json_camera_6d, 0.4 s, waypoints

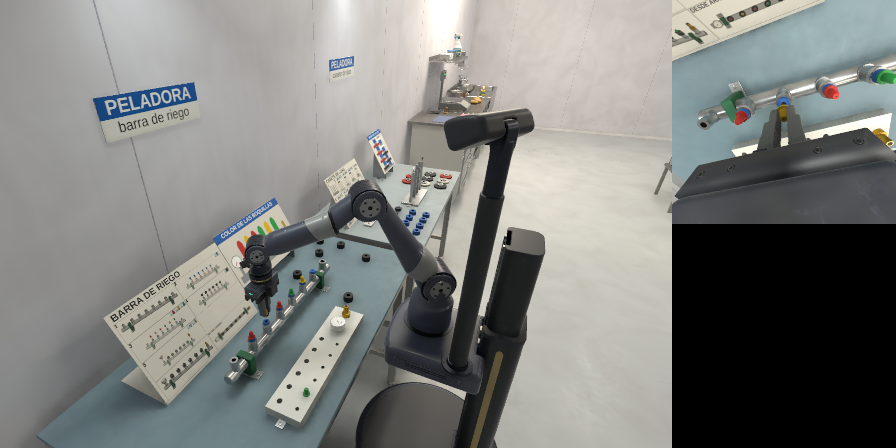R -222 270 1143, 0 88 47, 43 -42 80, 12. Base. Camera 925, -1 -88 -47
{"arm": {"position": [-0.222, 0.270, 1.143], "rotation": [-0.904, -0.200, 0.379, 0.428, -0.423, 0.799], "gripper": 0.012}, "base": [0.000, 0.000, 0.000]}

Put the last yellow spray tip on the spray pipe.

{"arm": {"position": [-0.222, 0.282, 1.149], "rotation": [-0.903, -0.195, 0.383, 0.430, -0.428, 0.795], "gripper": 0.009}, "base": [0.000, 0.000, 0.000]}
